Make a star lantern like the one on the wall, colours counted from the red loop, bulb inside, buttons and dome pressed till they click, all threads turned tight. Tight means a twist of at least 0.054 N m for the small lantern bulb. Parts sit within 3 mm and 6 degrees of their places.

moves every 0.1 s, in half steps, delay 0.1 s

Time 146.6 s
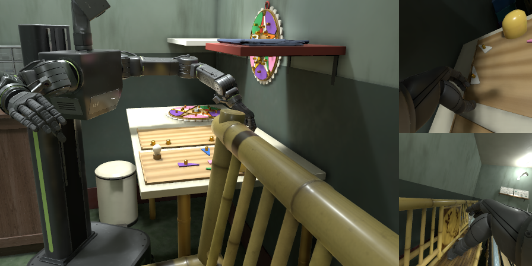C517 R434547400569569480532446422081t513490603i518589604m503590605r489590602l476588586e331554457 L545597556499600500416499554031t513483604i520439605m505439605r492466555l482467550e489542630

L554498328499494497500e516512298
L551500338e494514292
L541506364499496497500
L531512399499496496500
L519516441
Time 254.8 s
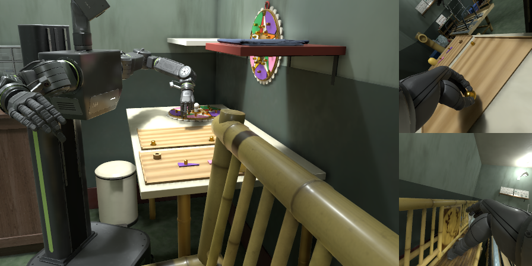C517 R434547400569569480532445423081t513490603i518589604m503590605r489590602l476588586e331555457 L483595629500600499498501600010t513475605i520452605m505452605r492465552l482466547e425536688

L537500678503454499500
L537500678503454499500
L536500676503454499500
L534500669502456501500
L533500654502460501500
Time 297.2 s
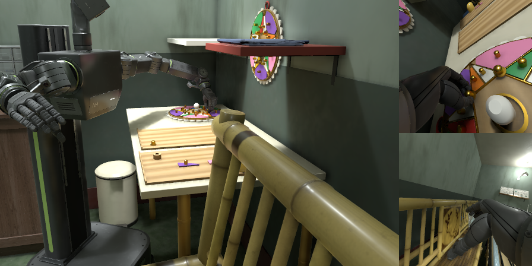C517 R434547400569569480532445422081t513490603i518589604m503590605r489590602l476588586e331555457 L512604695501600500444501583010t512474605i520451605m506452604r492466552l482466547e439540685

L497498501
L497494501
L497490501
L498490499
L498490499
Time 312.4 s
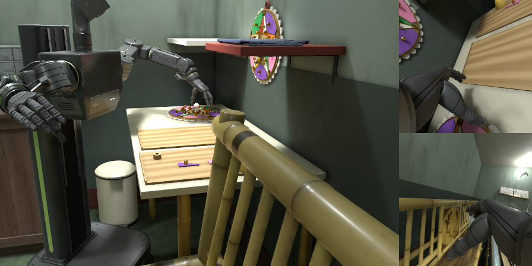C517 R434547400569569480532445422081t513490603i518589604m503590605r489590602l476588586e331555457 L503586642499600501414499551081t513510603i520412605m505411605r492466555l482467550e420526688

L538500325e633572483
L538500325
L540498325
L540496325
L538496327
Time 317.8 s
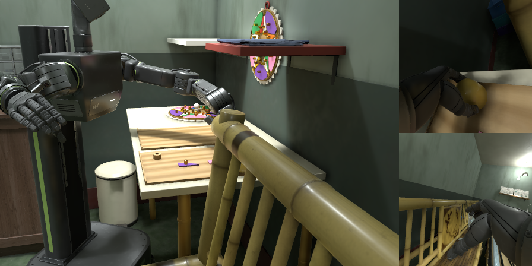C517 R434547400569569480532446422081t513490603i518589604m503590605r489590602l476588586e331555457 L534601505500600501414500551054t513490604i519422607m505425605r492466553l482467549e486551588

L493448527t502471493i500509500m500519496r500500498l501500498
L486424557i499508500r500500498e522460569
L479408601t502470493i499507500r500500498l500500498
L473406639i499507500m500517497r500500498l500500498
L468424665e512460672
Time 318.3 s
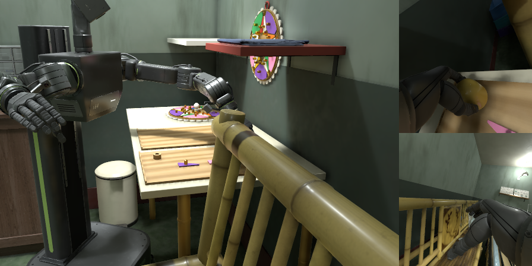C517 R434547400569569480532446422081t513490603i518589604m503590605r489590602l476588586e331556457 L532589514501600500414500551053t513491605i519424608m505427605r492466551l483467546e490545603

L464448680t501470493i500507500r500500498l500499498e496456681
L462470686e480468684
L460486687501500503500e458480680
L460496687i499507500r499499499l500499499e442492677
L460498687e425496671
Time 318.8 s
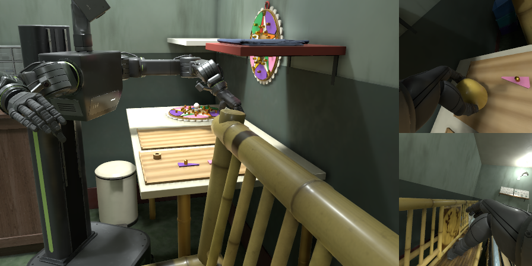C517 R434547400569569480532446422081t513490603i518589604m503590605r489590602l476588586e331555457 L527581545501600500414501551053t513491605i520424608m505427605r492466548l482466544e488540632

L460498687e409500663
L460500687
L460500687i500507500r500499499l500499500
L460500687
L462500688
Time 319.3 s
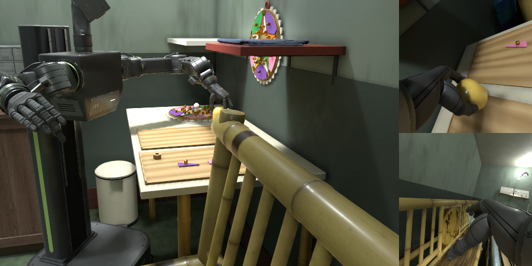C517 R434547400569569480532446422081t513490603i518589604m503590605r489590602l476588586e331555457 L519581582501600499414501551053t513491605i520424608m505427605r491465547l482465543e470540664

L462500688
L462500688
L460500687
L460498687
L460498687e357496534
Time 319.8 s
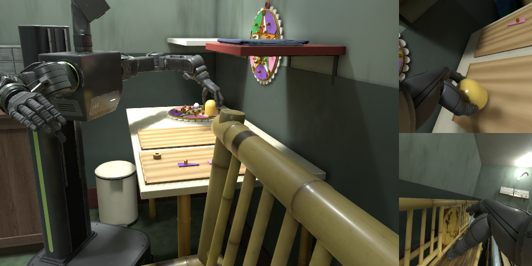C517 R434547400569569480532445422081t513490603i518589604m503590605r489590602l476588586e331555457 L512581618500600500414500551053t513491605i520424608m505427605r491465547l482465543e440539684

L462498688e372500521
L462498688e386504511
L462500688e405506505
L462500686e423508501
L460500685e443510499
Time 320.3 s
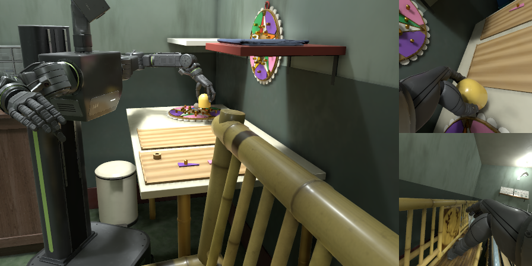C517 R434547401569569480532445423081t513490603i518589604m503590605r489590602l476588586e331555457 L505580655500600499414500551053t513491605i520424608m505427605r491465547l482465543e415539689

L461500683e463512498
L463500678e477510498
L466500662e496512499
L473500626e506510500
L482502587e508502501
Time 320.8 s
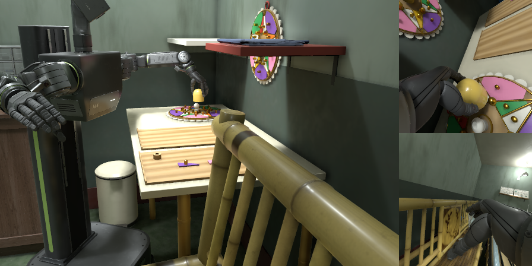C517 R434547401569569480532445423081t513490603i518589604m503590605r489590602l476588586e331555457 L497581693500600499414500551053t513491605i520424608m505427605r491465547l482465543e408542689

L489508549t501470493i499506500r500499500e506500500
L494514523
L497516509
L499516502
L500512500
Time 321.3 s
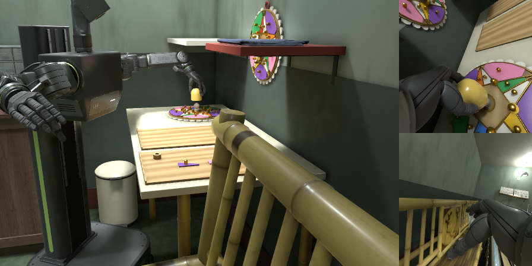C517 R434547401569569480532445423081t513490603i518589604m503590605r489590602l476588586e331555457 L496582701500600499414500551053t513491605i520424608m505427605r492464547l482465543e409542689

L500508500
hold
hold
hold
hold
hold
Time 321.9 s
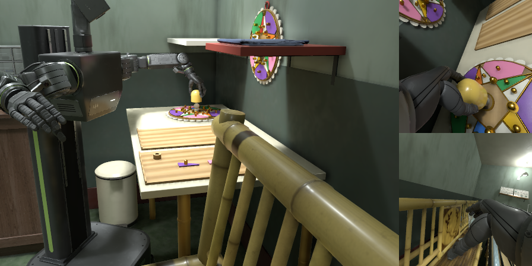C517 R434547401569569480532445423081t513490603i518589604m503590605r489590602l476588586e331555457 L496584701500600500414500551053t513491605i520424608m505427605r492464547l482465543e409542689

L501500498
L501500496
hold
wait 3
L497510501499500497500
L497522503
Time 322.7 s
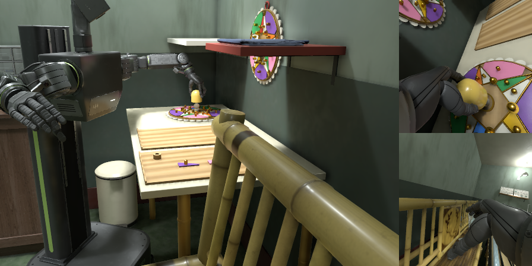C517 R434547401569569480532445423081t513490603i518589604m503590605r489590602l476588586e331555457 L496585701500600500414500551053t513491605i520424608m505427605r492464547l482465543e409542689

L497538503
L499550502499500497500
L499556502
L500554500
L500546500
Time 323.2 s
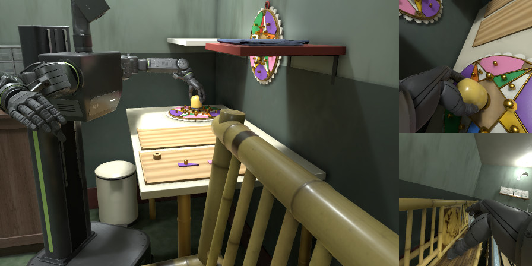C517 R434547401569569480532445423081t513490603i518589604m503590605r489590602l476588586e331555457 L496594701501600499414502551053t513491605i520424608m505427605r492464547l482465543e408544689

L498536499
L498528499
L498522499
L500518500
L501516498
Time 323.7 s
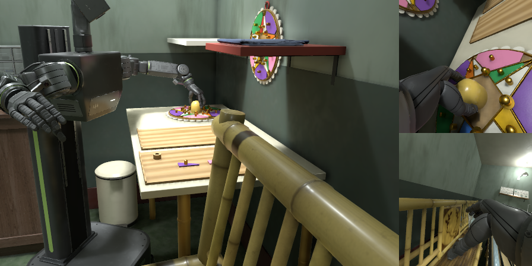C517 R434547401569569480532445423081t513490603i518589604m503590605r489590602l476588586e331555457 L495599701501600499414502551053t512490605i520424608m505427605r492464547l482465543e409545689

hold
hold
L500506500
L498500499
L498498499
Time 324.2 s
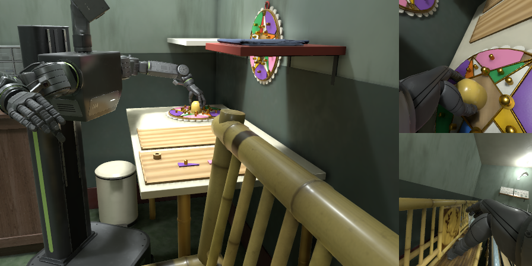C517 R434547400569569480532445422081t513490603i518589604m503590605r489590602l476588586e331555457 L496600701501600499414502551053t511490604i519423608m505427605r492464547l482465543e409545689

hold
Lt503470493i499505500
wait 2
L498496499t503478496i500501499m501513498
L498492499t503484498i500498499m501510499
L499490497t502488499i500497499m501508500
L499490497t502491500i500496499m501507500
Lt501493500m500506499
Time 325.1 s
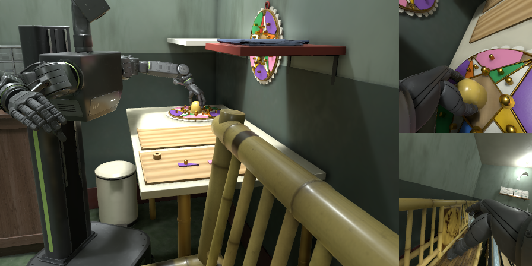C517 R434547401569569480532445423081t513490603i518589604m503590605r489590602l476588586e331555457 L495599702501600499414501551054t512490605i519422607m505425606r492464547l482465543e409545689

Lt501494500i500496499
Lt501495500m500505499r500501501l500501501
Lt501496500i501497499r500501502
Lr500501502l501501502
Lt501497500r500500502
Li500497499m500503499r500500501
L498494499t500499500i500498500m500501500r500500499l499500500
Lt500501500i500499500m500499500l499500499
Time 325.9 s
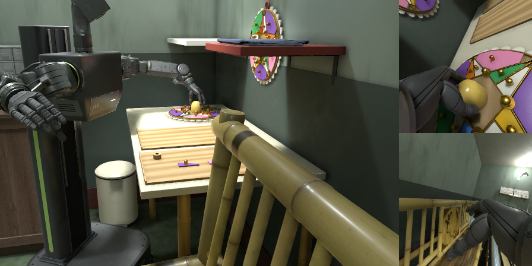C517 R434547401569569480532445423081t513490603i518589604m503590605r489590602l476588586e331555457 L496599701501600499414502551056t512492605i520421607m505425606r492465550l482466545e409544689

Lt500501500i500498499m500499500
Lt500502500m500498500
L500498500t500503500m500497500
L500498500t500508500i500496499m500493500r500500501l501500501
L501488498t500515499i500492498m500488500l501501502
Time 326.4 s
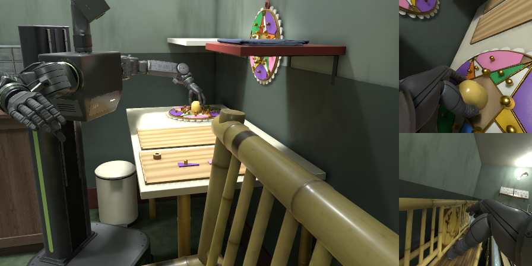C517 R434547401569569480532445423081t513490603i518589604m503590605r489590602l476588586e331555457 L495598701501600499414502551059t512494605i519422607m505422606r492465549l481466544e409544689

L500476494t501514498i501491497m500490499r500502503l501502503
L496450475500502500500i501492498r500502503
L490426450500506500500i501494498r500502503l501501502
L483414409500512500500r500500502
L477416373500516500500i500497499r500500502l500500501e461488495
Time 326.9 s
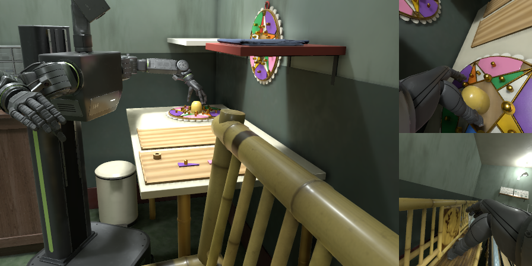C517 R434547401569569480532445423081t513490603i518589604m503590605r489590602l476588586e331555457 L495590697501600499415502553081t513510603i520414605m505411605r492467553l482468548e405542688

L471438348501518503500l500500501e461490495
L469460334501520503500l500500501e468492495
L467480327499522502500r500499501e478492496
L468492326499522502500l500500501e492492499
L467498327497522501500r500499501e506492502
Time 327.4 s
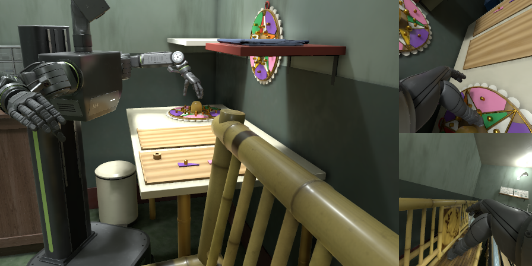C517 R434547401569569480532445422081t513490603i518589604m503590605r489590602l476588586e331555457 L490580670501600501421500562081t513510603i520411604m505410605r492467554l482468549e399540688

L469502334497522501500l500499501e520492503
L472510361497518501500
L478516393498514499500
L488518432
L494518464
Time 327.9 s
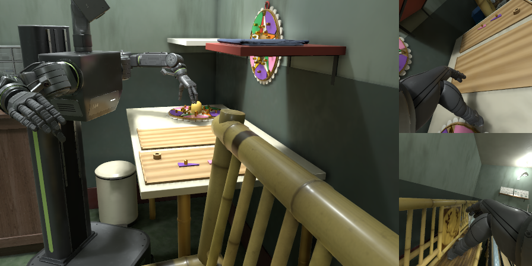C517 R434547400569569480532445422081t513490603i518589604m503590605r489590602l476588586e331555457 L484581639500600501430500572081t513510603i520411604m505410605r492466555l482467550e403538688

hold
L499508496
hold
hold
hold
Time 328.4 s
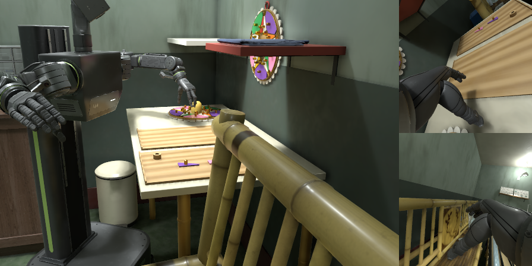C517 R434547401569569480532445422081t513490603i518589604m503590605r489590602l476588586e331555457 L484583636501600500431500572081t513510603i520411604m505410605r492466555l482467550e403538688

hold
hold
hold
hold
hold
